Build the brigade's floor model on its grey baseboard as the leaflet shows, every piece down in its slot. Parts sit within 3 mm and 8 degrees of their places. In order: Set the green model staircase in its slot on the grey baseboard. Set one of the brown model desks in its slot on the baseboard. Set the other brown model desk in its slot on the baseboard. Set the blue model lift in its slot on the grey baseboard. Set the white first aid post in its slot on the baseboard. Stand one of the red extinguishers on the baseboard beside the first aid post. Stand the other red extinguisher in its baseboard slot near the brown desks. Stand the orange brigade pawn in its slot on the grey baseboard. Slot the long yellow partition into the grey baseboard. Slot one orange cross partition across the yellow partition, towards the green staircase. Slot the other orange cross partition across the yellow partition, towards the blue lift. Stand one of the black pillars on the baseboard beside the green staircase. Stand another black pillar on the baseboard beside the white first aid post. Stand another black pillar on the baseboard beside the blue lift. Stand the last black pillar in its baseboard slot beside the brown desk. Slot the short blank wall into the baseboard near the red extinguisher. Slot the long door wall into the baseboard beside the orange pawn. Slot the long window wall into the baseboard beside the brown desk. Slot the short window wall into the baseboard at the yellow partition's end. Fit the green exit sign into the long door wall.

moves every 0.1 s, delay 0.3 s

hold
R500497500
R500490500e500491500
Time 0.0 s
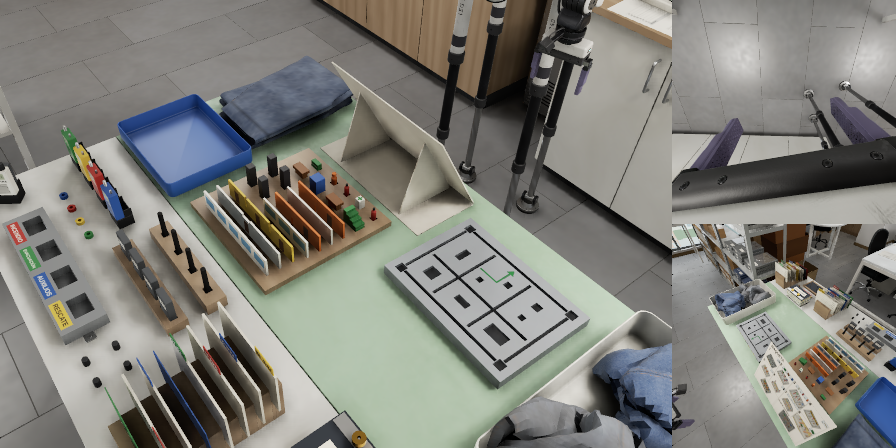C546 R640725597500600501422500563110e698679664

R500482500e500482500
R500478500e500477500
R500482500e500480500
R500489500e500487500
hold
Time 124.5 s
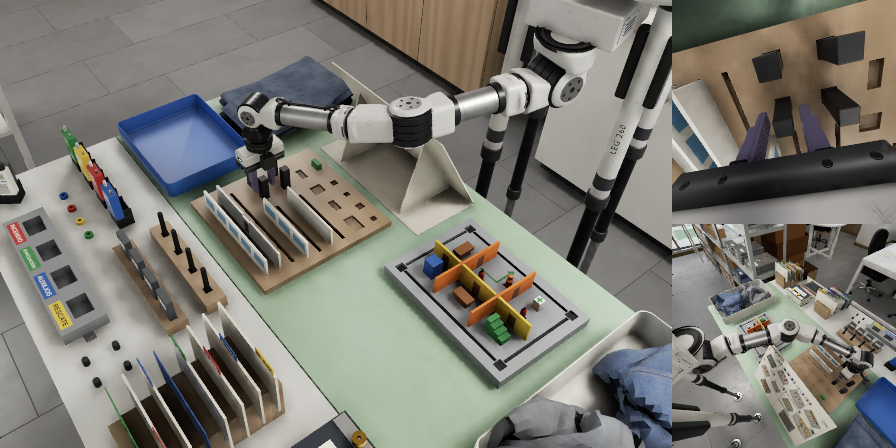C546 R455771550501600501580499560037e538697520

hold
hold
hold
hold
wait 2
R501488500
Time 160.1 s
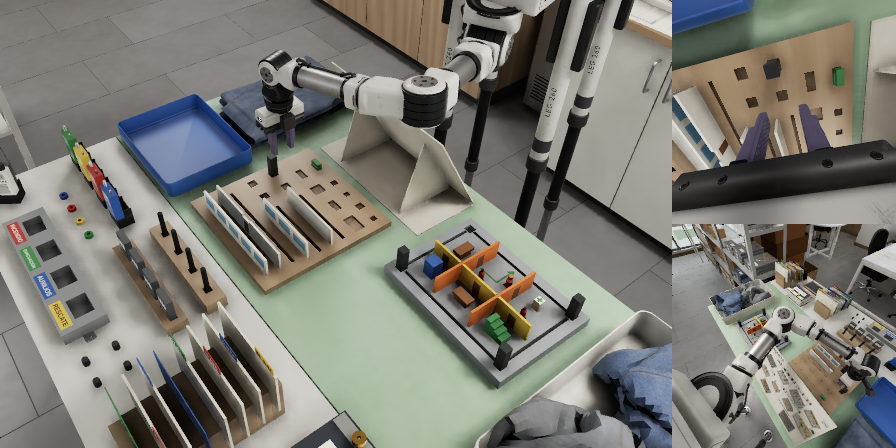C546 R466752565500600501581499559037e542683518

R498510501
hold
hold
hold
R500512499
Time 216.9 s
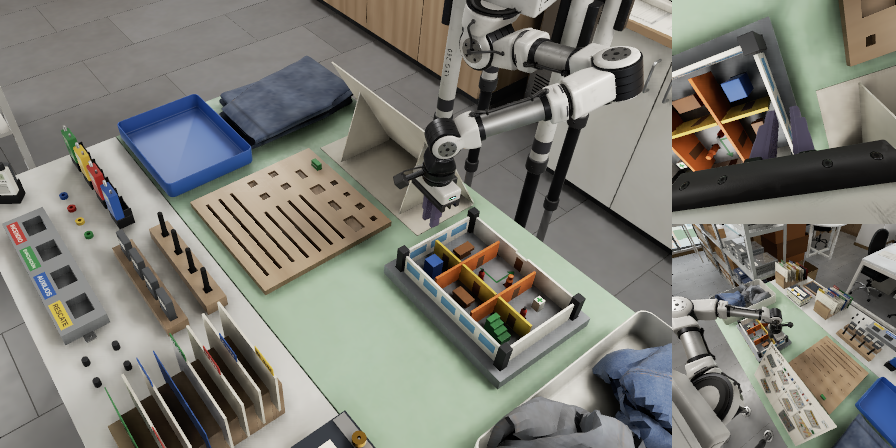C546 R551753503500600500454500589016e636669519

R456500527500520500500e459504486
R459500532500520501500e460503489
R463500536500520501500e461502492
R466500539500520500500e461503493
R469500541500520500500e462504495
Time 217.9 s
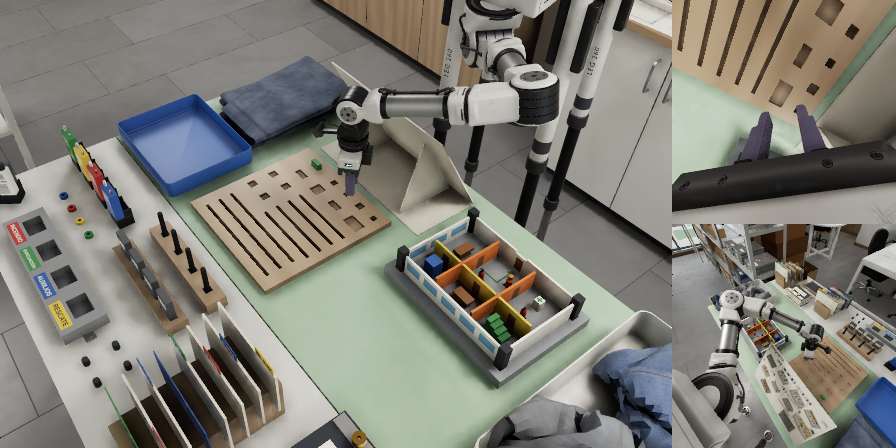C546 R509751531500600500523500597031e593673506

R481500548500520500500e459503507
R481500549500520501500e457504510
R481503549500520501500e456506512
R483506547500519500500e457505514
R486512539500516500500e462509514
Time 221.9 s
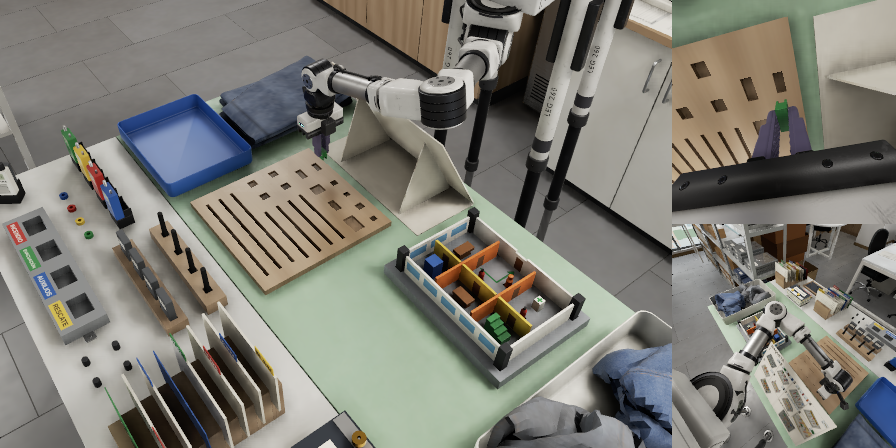C546 R493761572503600501580497559012e555679512

R534495454501500495500e547497493
R534498454501500495500e545497496
R534499454501500495500e544497498
R534499453501500495500e543498500
R534500453501499495500e540498502
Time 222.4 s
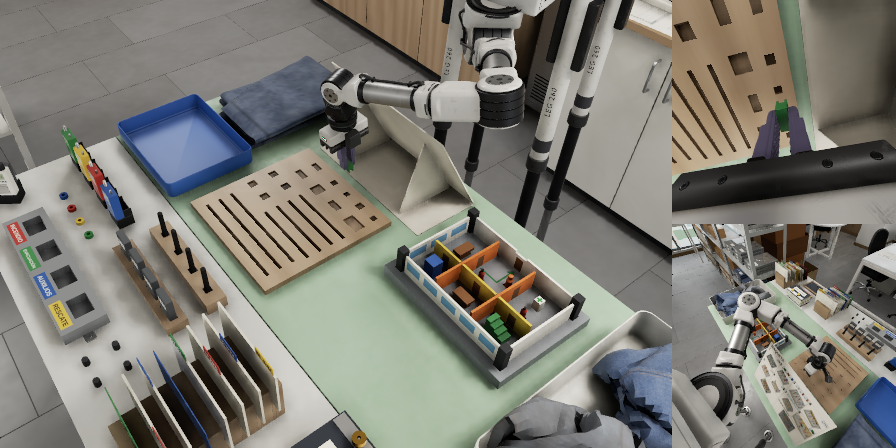C546 R510754550511599505580489559012e581675506

R535500454501499495500e537497504
R536500456501500495500e535497505
R538500457501500495500e533498506
R540500458501500495500e532496508
R541500459501500496500e530496509
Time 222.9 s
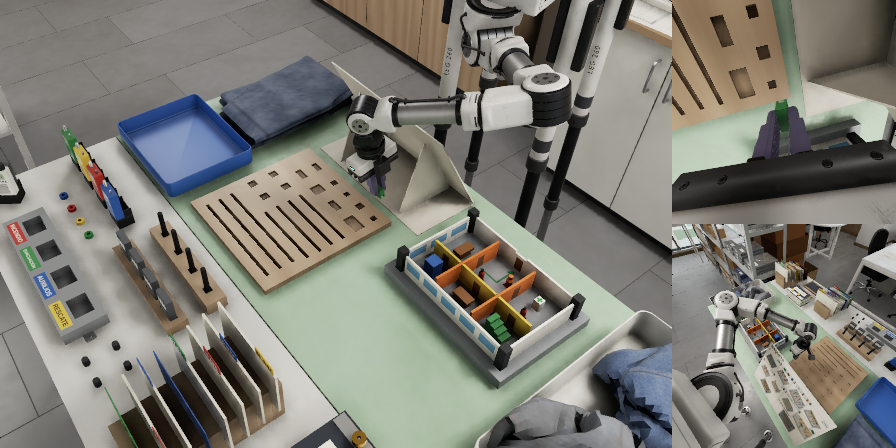C546 R528753526519598508578480559012e603674506

R543500461501500496500e527498509
R545499464501500495500e528496510
R547500467502500495500e525497510
R549499469502500495500e526495512
R550500472501500495500e526496513
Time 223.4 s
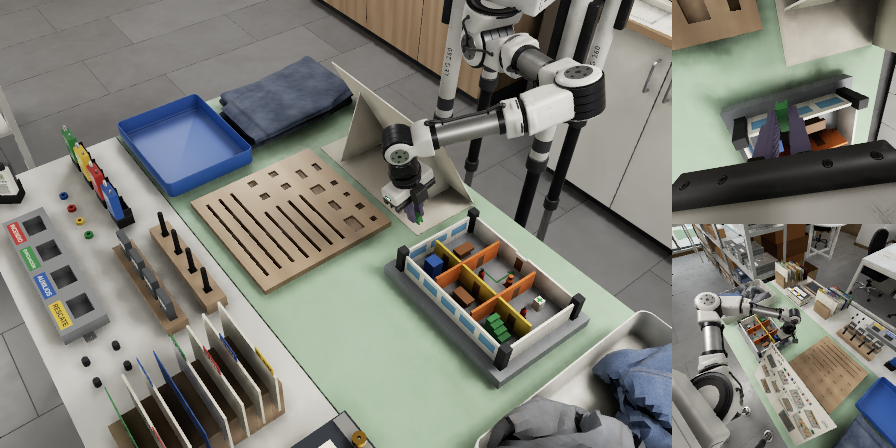C546 R549753505526596510576473559012e619672510

R553499477501500495500e526497514
R554499481501500495500e527495516
R554499486501500496500e526494517
R553500491501500496500e524493518
R546501496501500497500
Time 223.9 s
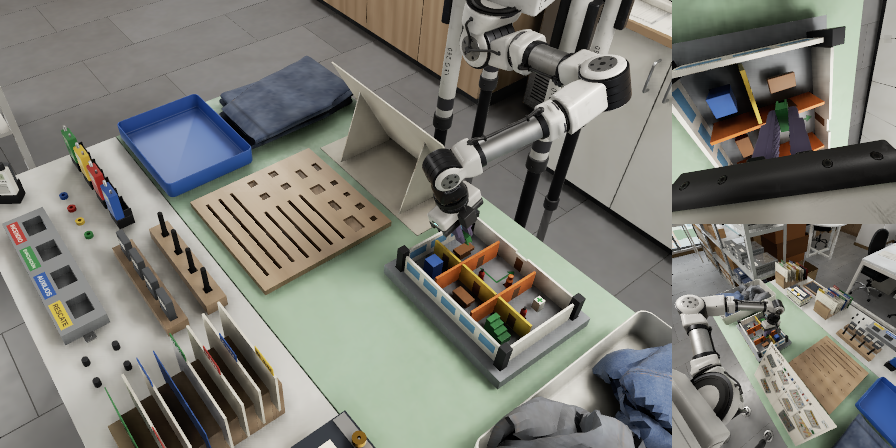C546 R574753490534593513574465558012e633671516

R538503499501500497500
R525506500
R514509500
R506507500
hold
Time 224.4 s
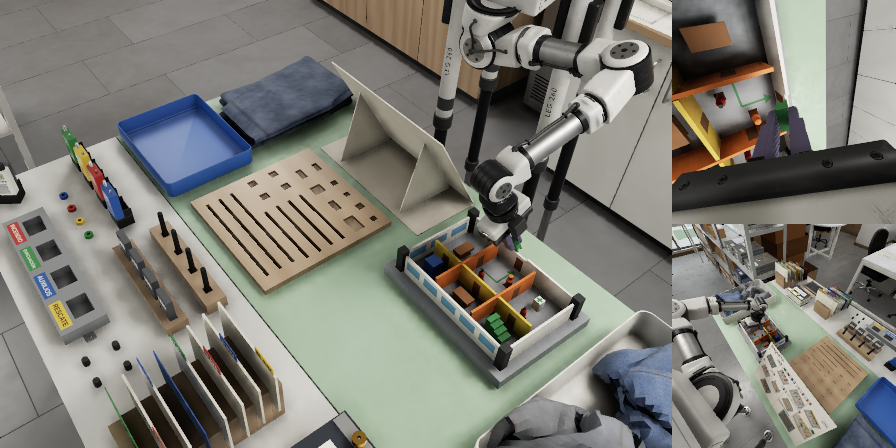C546 R599754486539591515572460557012e645668525

hold
hold
R499505498499499501500
R499510496
R499510497
R499507499
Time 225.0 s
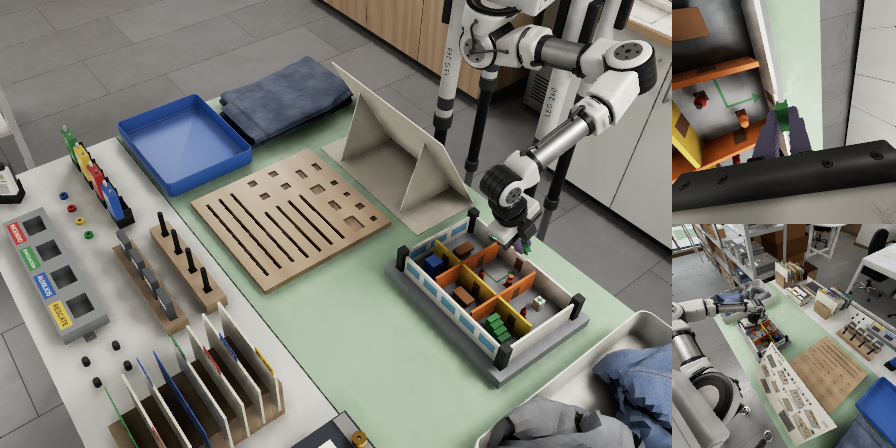C546 R603756486540590515571459557012e647670526

R500504500
R502502501
R503500502
R504500503
R503501502499500502500
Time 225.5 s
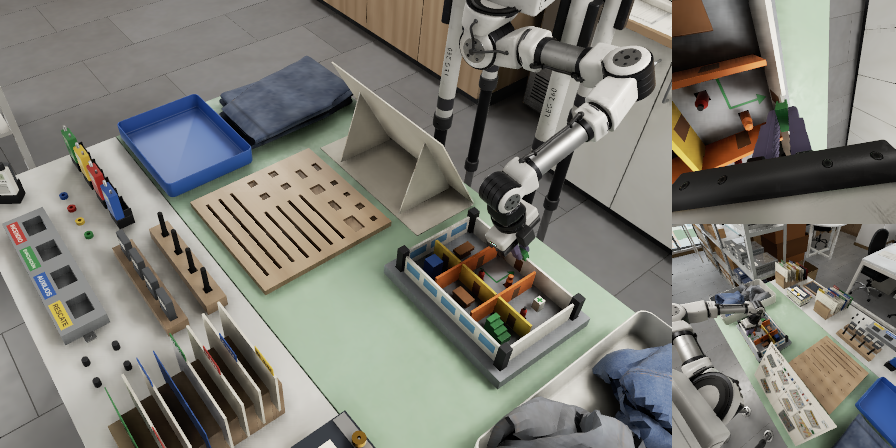C546 R603760485539591515571460558012e647672525

R501501501497500504500e507497507
R501501501493501508500
R501501501490502511500
R502502501488503512500
R501502501487503512500
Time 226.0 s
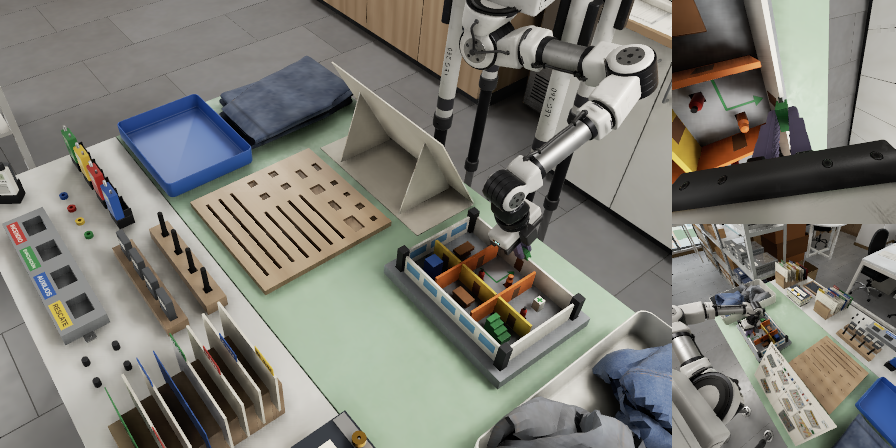C546 R604760486536592513572463559012e649672528

R501502501487504513500
R500502501489504512500e523505530
R499502502494503508500
R498502502499502504500
R499502501505501505500
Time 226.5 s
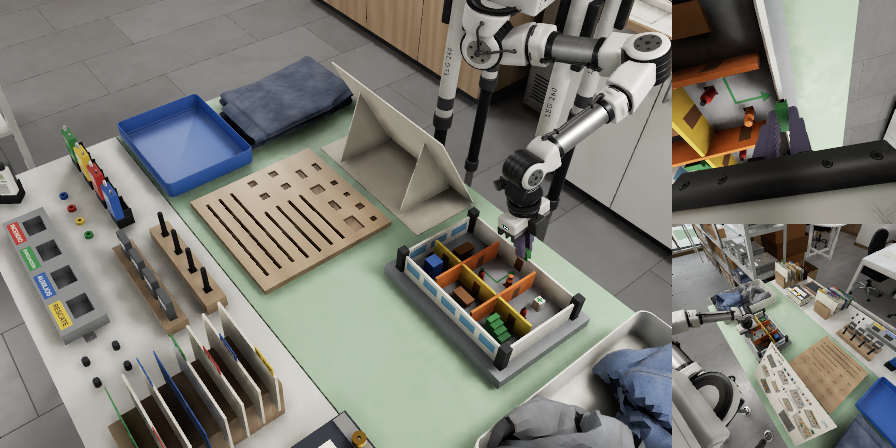C546 R604761486517598492580491560012e662673542

R500503499510500507500
R501503498511500507500
R501504499509500506500
hold
R501501500502500501500
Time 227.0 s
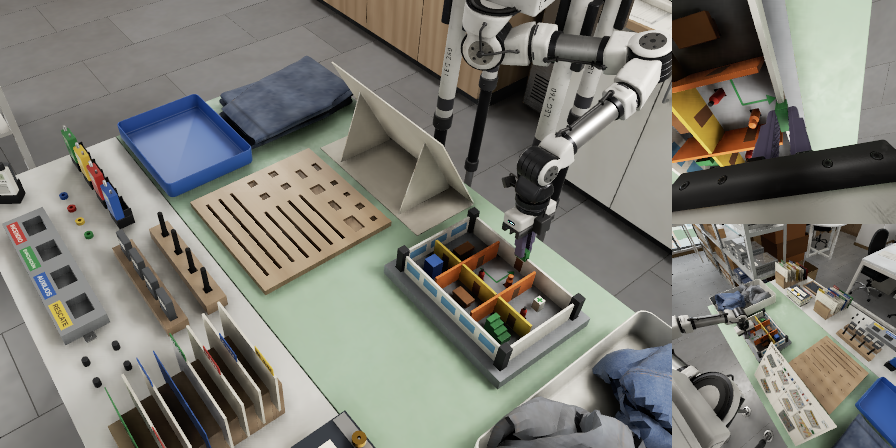C546 R604762487504600493582501557012e666676547

hold
hold
R500500500500500500512
hold
hold
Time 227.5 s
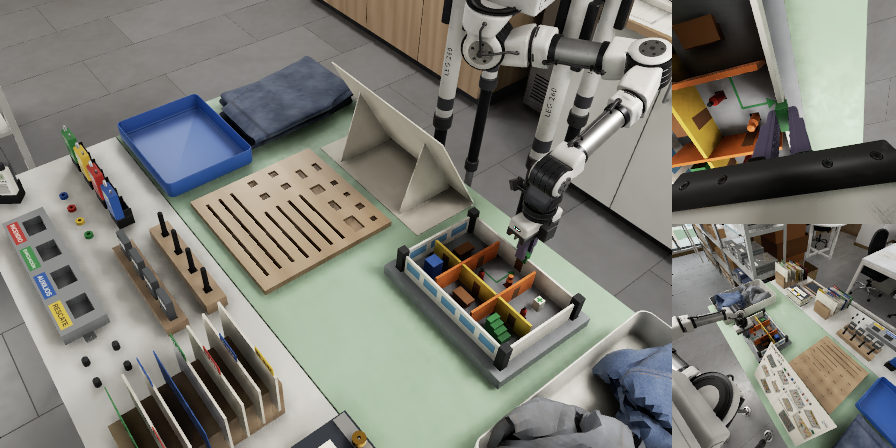C546 R604763486498600501582501557012e667679546

hold
hold
hold
hold
hold
hold
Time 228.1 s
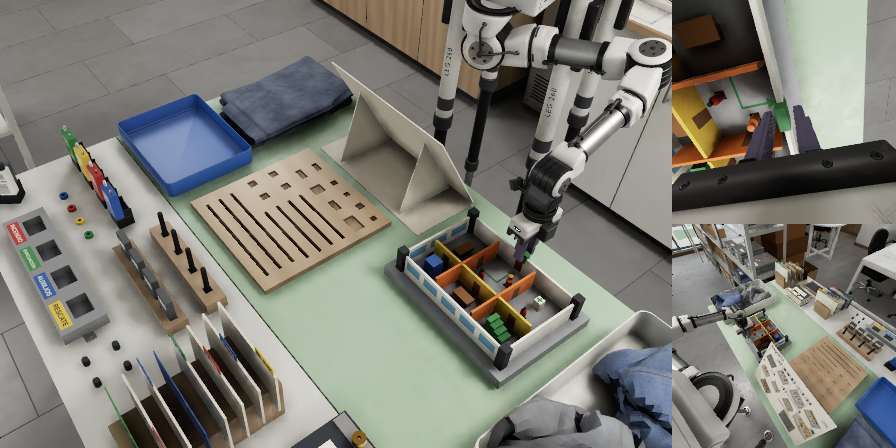C546 R604763486498600501582501557024e667679546

R500491500
R500481500
R500469500e499481505
R499460498e498477505
R499454492e495477502
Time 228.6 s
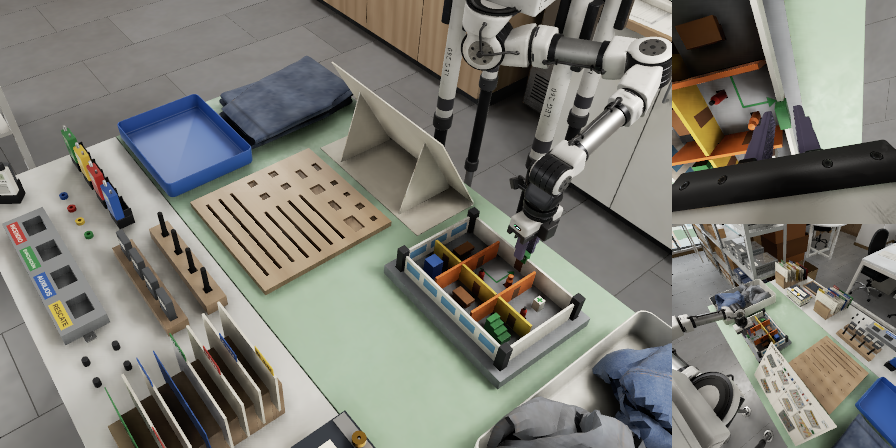C546 R604761486498600501582500557024e667679546

R499454484e492480497
R498458476500500500500e488484490
R497463470e486488485
R497470470e485491483
R498476473
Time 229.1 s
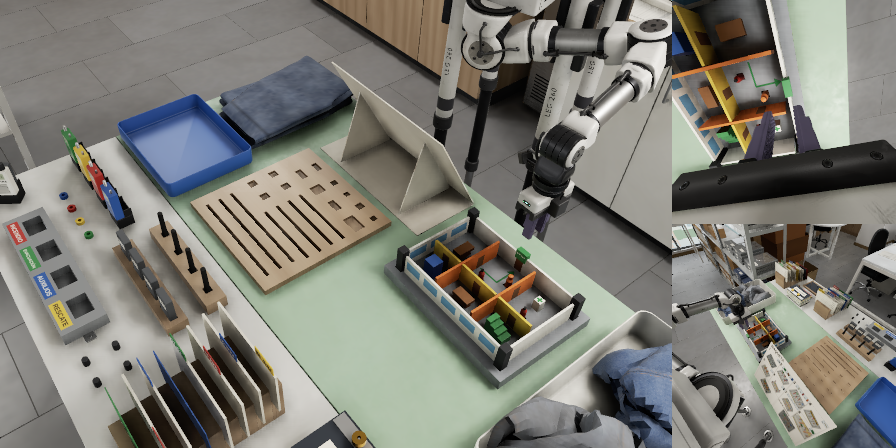C546 R604740482499600501582501557024e665669548

R499483478
R499488484
R500493492
hold
hold
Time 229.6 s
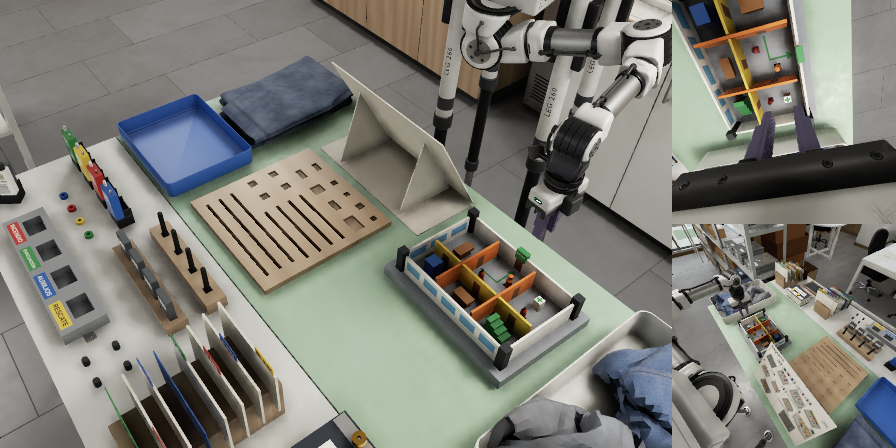C546 R603727468499600501582500557024e658664540

hold
hold
hold
hold
hold
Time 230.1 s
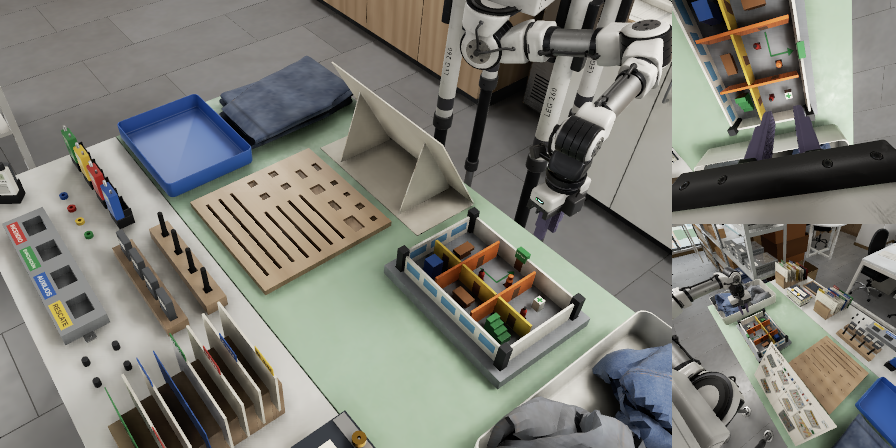C546 R603725467499600501582500557024e657664539

hold
hold
hold
hold
hold
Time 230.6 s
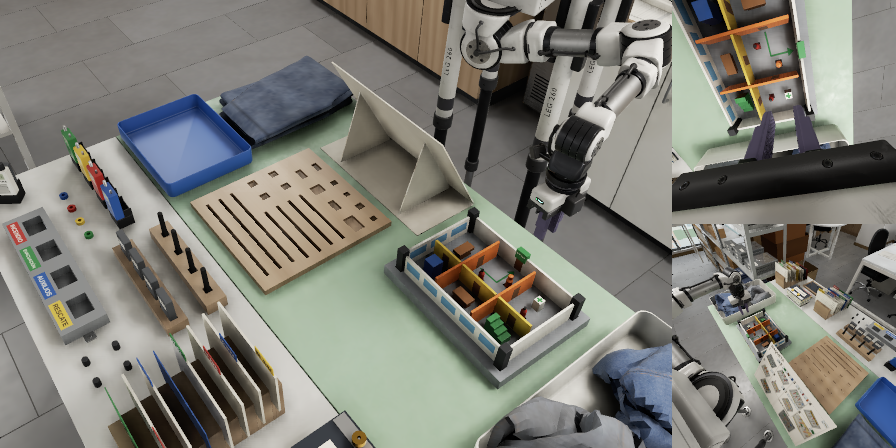C546 R603725467499600501582500557024e657664539

done
